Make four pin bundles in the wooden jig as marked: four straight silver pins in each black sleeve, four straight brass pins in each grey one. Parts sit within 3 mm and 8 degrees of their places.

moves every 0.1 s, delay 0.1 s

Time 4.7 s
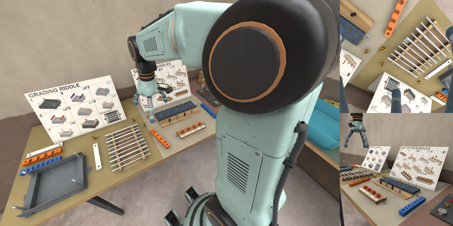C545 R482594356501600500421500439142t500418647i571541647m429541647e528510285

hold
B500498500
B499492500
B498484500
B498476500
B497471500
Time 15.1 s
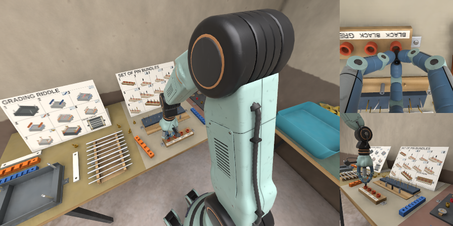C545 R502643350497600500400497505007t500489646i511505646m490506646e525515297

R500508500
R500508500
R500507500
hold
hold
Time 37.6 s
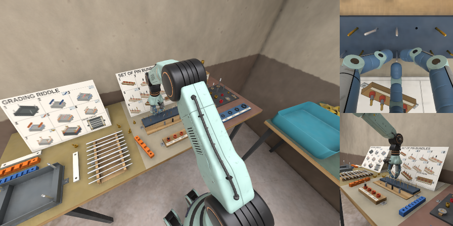C545 R482645400500600500400500505014t500485647i513507647m487507646e512543329

hold
Rt500505500i496498500m504498500
hold
Rt500505500i496498500m504498500
Rt500505500i495498500m504498500
Rt500505500i495498500m504498500
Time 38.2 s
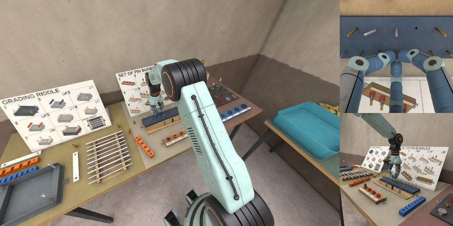C545 R482645400500600500400500505003t500491647i509505647m491505647e512543329

Rt500505500i495497500m505497500
R500497500t500502499i497498498m503498498
R500492500t500504497i493496495m507496495
R500482499t500505496m507496494
R501471498m507497496
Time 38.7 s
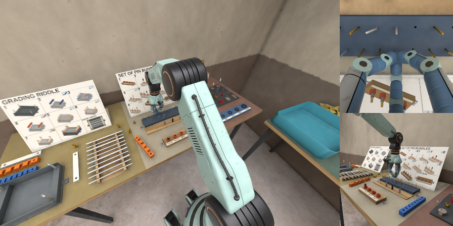C545 R482641400500600500400500505000t500493646i507504647m493504646e513541327

R504468492
R507472483
R511482472t500504498
R515491462
R518497455
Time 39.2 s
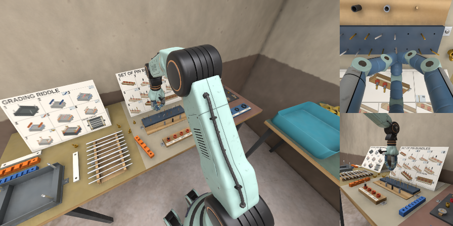C545 R487629389500600501400500505000t500494646i507504646m493504646e517528316

R519500452
R520501451
R520501451
R518501455
R516501459
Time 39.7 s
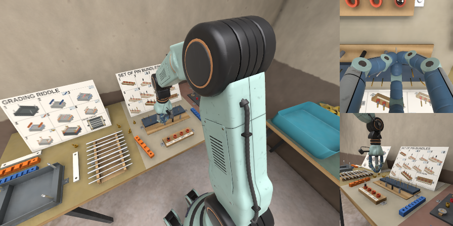C545 R497629363500600501400500505000t500494646i507504646m493504646e525515297

R513501467
R509500478
R505500489
hold
R500500500
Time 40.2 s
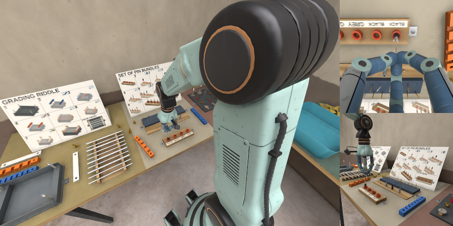C545 R501630352500600501400500505000t500494646i507504646m493504646e528512290

hold
hold
R503500498499500502500
R505501496500500503500
R504505496500500503500
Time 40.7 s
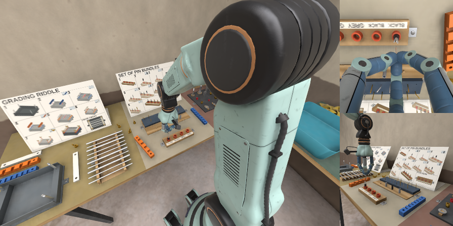C545 R502630351498600500400498505000t500494646i507504646m493504646e529511289

R502509498
R500511500
R499511499
R500511499
R500510500
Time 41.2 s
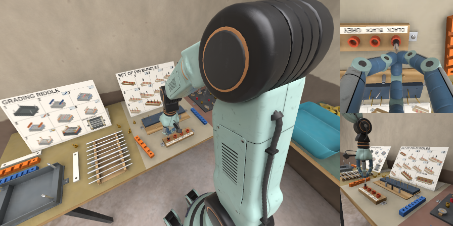C545 R502635350497600500400497505000t500494646i507504646m493504646e528512292

R500510501
R500510501
hold
R500502500
hold
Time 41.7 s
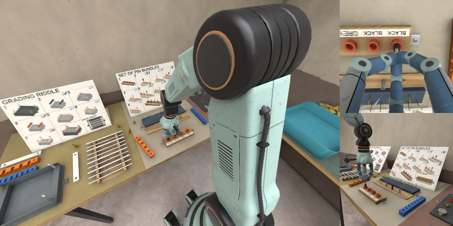C545 R502639351497600500400497505000t500494646i507504646m493504646e527514294

hold
R500499500t500503499i495498497m505497497
R500498500t500501499i498499499m502499499
R500495501t500499500i501501500m499501500
R500491502t500497500i503502500m497502500
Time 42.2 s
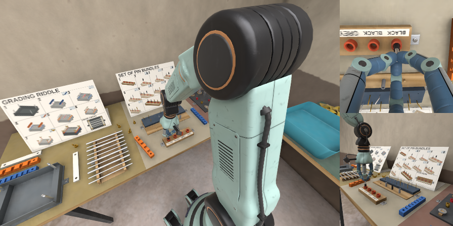C545 R502638351497600500400497505001t500493646i507504647m492504647e527513294

R501490508t500495500i504502500m496503500
R503491516500500499500t500489500i509505500m490506500
R505497527t500490500m492504500
R506502537500500499500m495503500
R508505545
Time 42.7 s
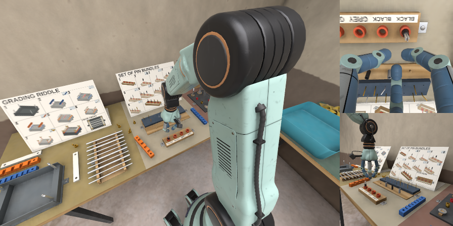C545 R504635362498600499400498505022t500481646i516509647m483510646e526516299

R508505548501500499500
R508505546501500498500
R507505543
R506505534
R504505524
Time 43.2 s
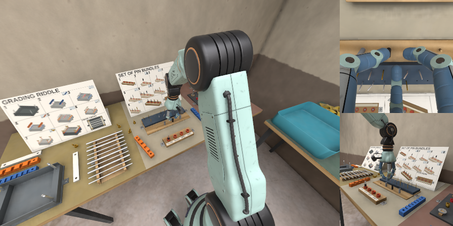C545 R509638385500600499400500505023t500480646i517510647m483510646e525525315

R502507512
R501509504
R500506501
hold
hold
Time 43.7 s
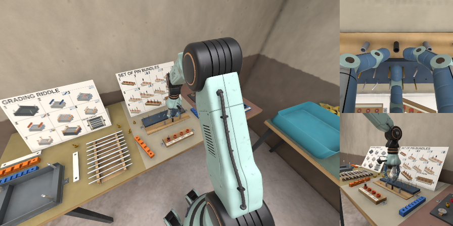C545 R509641388500600500400500505023t500480646i517510647m483510646e525528319

R500505500
R499510500
R499515500
R500518500500500499500
R500516501
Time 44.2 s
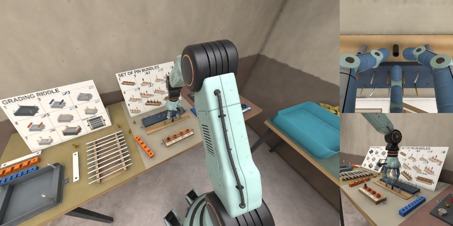C545 R509647389500600500400500505023t500480646i517510647m483510646e524530321

R500512500
R500506500
hold
R500500500
hold
Rt500504500i496497500m504498500
hold
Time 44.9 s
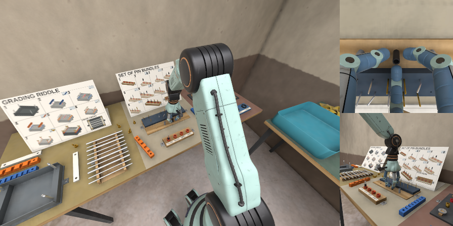C545 R509650389500600500400500505023t500481646i517510647m483510646e523532323

Rt500504500i495497500m504497500
Rt500504500i495498500m504497500
Rt500504500i495498500m504497500
Rt500504500i495497500m504498500
Rt500504501i495497500m505498500
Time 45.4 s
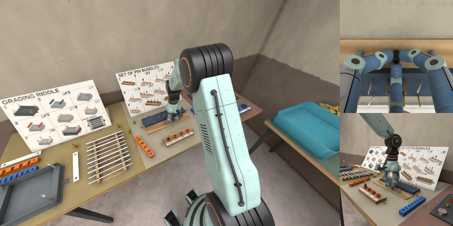C545 R509650389500600500400500505009t500487646i510506647m489506647e523532323

Rt500502499i496498498m503498498
Rt500505497i492496495m507496496
Rm507496495
R500499500
R500494500i494496496
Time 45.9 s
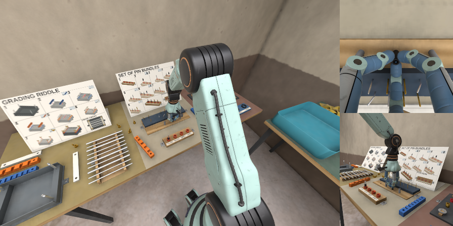C545 R509650389500600500400500505006t500488646i509505647m490505647e523532323

R500488499
R500480497
R501476492
R502481482
R502490471
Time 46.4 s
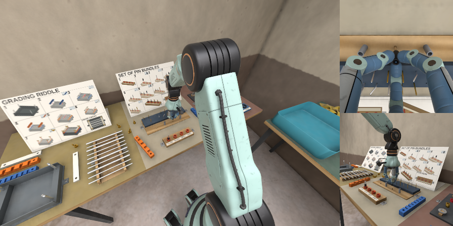C545 R509641386500600500400500505006t500488646i509505647m490505646e525526316

R501496459
R502499452
R502501453
R502502460
R501504474
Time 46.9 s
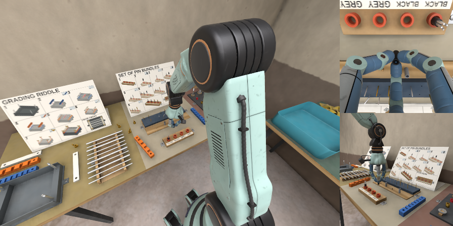C545 R510640364500600501400500505006t500488646i509505647m490505646e527516301

R501506486
R501505494
hold
hold
hold
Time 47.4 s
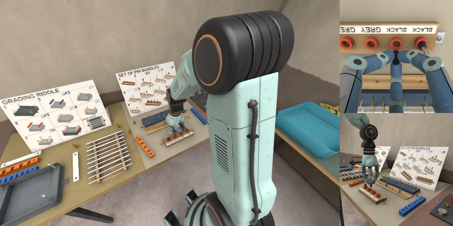C545 R510641358500600500400500505006t500488646i509505647m490505646e527516299

R501502496499500499500
R503505492499500498500
R503508493499500498500t500505497m506497497
R501510497
R500510499
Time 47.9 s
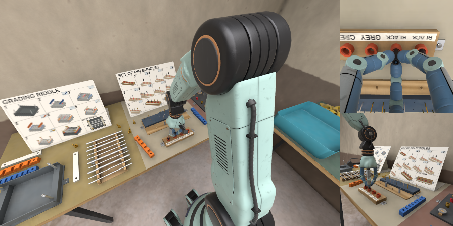C545 R511645355503600499400503505006t500488646i509505647m490505646e526516301

R500509500
R500505500
hold
hold
Rt500502499i497498499m503498499
Rt500501500i499500500m501500500
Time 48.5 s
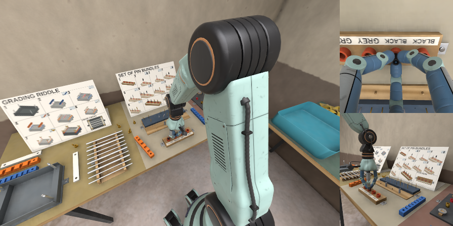C545 R511647355503600499400503505006t500488646i509505646m490505646e526517302

Rt500498500i502501500m498501500
Rt500496500i504502500m497502500
Rm497502500
Rt500499500
Ri502502500m498501500
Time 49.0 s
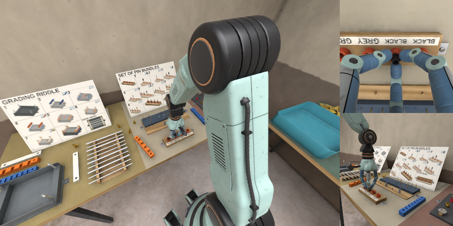C545 R511647355503600499400503505015t500484646i513507647m487507646e526517302

Rt500499500i502501500m499501500
R500497500t500499500m499501500
R500492500
R499485502
R496478506
R490479515500501500500
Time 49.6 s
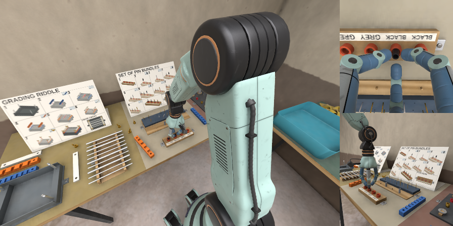C545 R511641356503600499400503505017t500483646i514508647m486508646e527515299

R483487525500504500500
R477495533500506501500
R472499539500506501500
R471501541501506501500
R470501542501506501500
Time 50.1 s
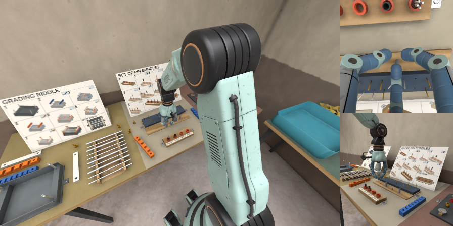C545 R498638374502600499401502514017t500483646i514508647m486508646e521522309

R472501540501506502500
R476501535501505502500
R482506526501504501500
R488513516
R494517508
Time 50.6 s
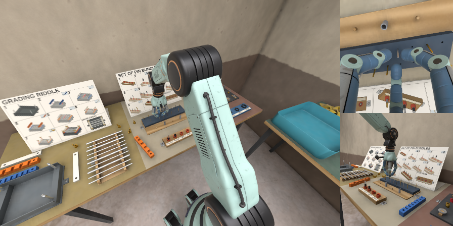C545 R487641391501600499403501522017t500483646i514508647m486508646e515534321

R499516503
R500511500
hold
R500501500
hold
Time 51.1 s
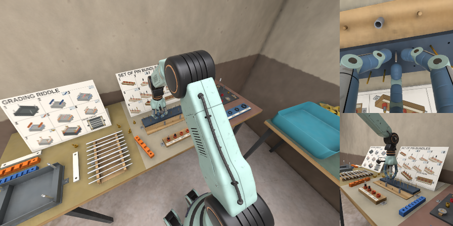C545 R486645392500600500403500522017t500483646i514508647m486508646e514536323

hold
Rt500504500i496498500m504498500
hold
Rt500504500i495498500m504498500
Rt500504500i495497500m504498500
Rt500504500i495497500m504498500
Rt500504500i495497500m504498500
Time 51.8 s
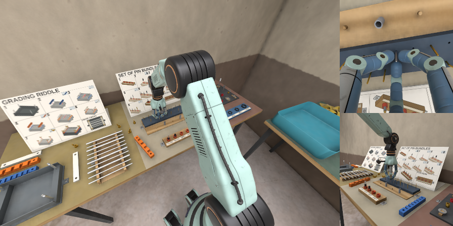C545 R486645392500600500403500522005t500489646i509505647m490506647e514536323

Rt500504500i495497499m504497500
Ri499499499m502498500
Rt500502498i495497497m504497497
Rt500505497i492495495m508496495
R500497500m507496495
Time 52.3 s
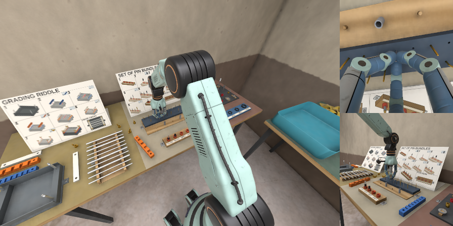C545 R486645392500600500403500522000t500491646i506503647m493504647e514536323

R500491500i493496496
R501481499i494497496
R502471497
R506467492500499500500
R512472484500498500500
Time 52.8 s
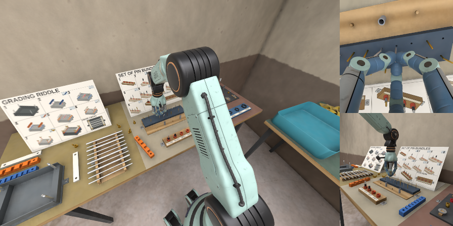C545 R487636391500600500402500522000t500492646i505503646m493504646e517530318

R518482474500496500500
R524493465500495500500
R529498459499494500500
R531500458499494500500
R530501459500494499500
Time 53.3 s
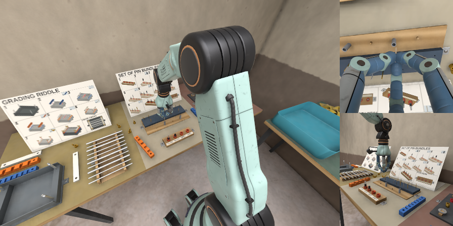C545 R499629373499600500401499514000t500492646i505503646m493504646e525518302

R527501463500494499500
R522501470499495499500
R514501480
R507501489499499500500
R503500496
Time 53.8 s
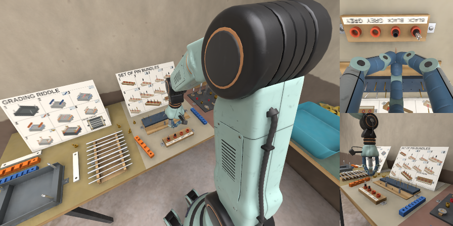C545 R510630358500600501400500506000t500492646i505503646m493504646e530512292

hold
Rt500505497i495496497m505496497
hold
R500503499500500499500
R501508497501500498500
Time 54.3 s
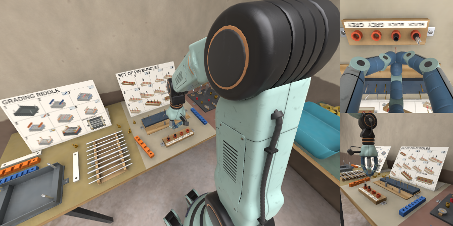C545 R511630357500600500400500506000t500492646i505503646m493504646e530512292

R501512496501500498500
R501516496500500498500
R501518497
R500517499501500499500
R500515500
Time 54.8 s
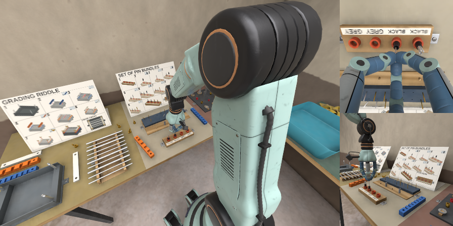C545 R511637355503600501400503505000t500492646i506503646m493504646e528514295

R500513500
R500509500
hold
hold
R500500500
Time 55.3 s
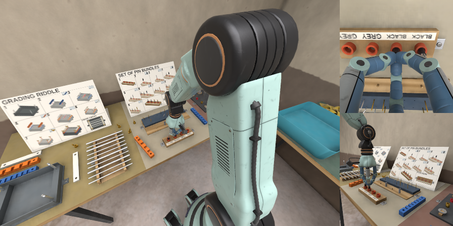C545 R511642355503600501400503505000t500492646i506503646m493504646e527515298

Ri495498497m506495496
Rt500503499i497499499m503498499
R500499500t500501500i500499500m500501500
R500496500t500498500i502501500m498501500
R500491501t500496500i504502500m496502500
R500489506t500495500
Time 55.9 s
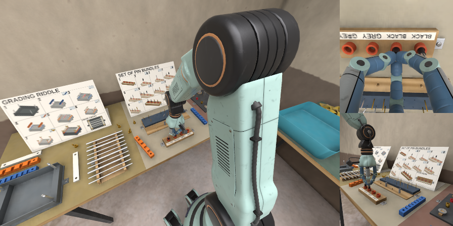C545 R511641355503600501400503505002t500490646i507504647m492505647e527514297

R501490515t500497500i505503500m497502500
R501494527499500501500t500498500
R501498539m498501500
R501500548
R501501552500500501500
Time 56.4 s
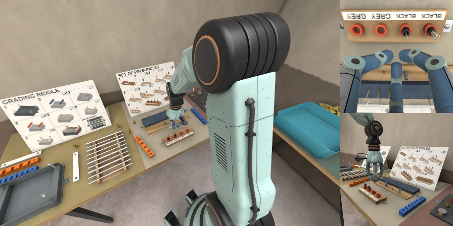C545 R512637369502600500400502505012t500486646i512507647m488507646e526519306

R502501553
R502500553
R501500550501499501500
R501501544
R501506534501500501500
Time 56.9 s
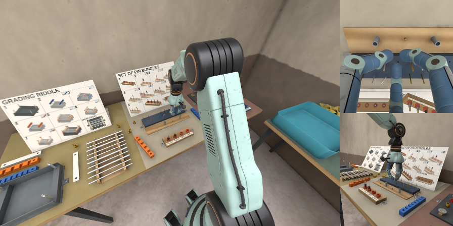C545 R513638397501600500400501505012t500486646i512507647m487507647e526532324

R501513522
R500516511
R500515504
R500511500
R500506500500500500500
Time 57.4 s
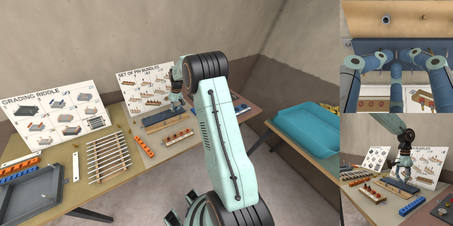C545 R513645405500600500400500505012t500486646i512507647m487507647e526539330

hold
R500500500
hold
Rt500504500i496498500m504498500
hold
Rt500504500i495498500m505498500
